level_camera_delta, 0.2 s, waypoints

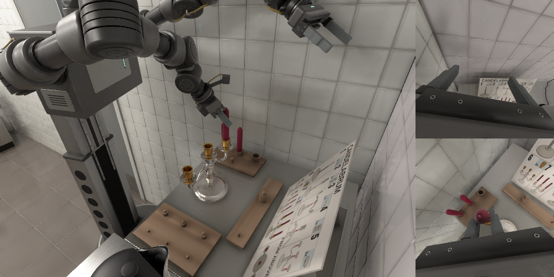R 43 395 713, 53 83 17, 32 -1 -95, 21. L 316 136 626, 58 53 -62, -72 -2 -70, 110. Camera 1507, -3 54 84, 100 5 0

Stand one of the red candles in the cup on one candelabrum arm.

R500502500500500500479 L500500500
